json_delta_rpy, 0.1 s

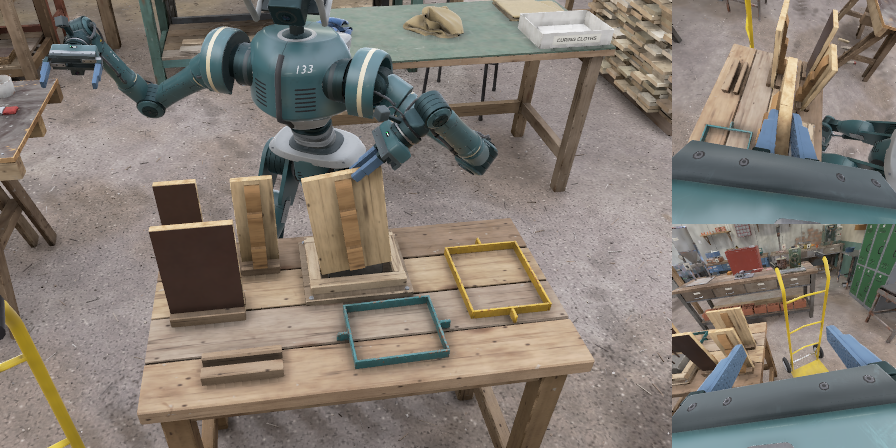R 373 -470 429, 84 45 -28, 50 -86 10, 110. L 381 301 353, 37 -65 -66, -87 -49 0, 18. Base. Camera 1391 666 1063, -72 -30 -62, -38 93 -1

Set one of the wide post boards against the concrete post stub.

{"left": {"position": {"x": -1.8, "y": 0.3, "z": -1.9}, "rotation": {"roll": -0.1, "pitch": 0.2, "yaw": -0.2}, "grip": 0.01}}
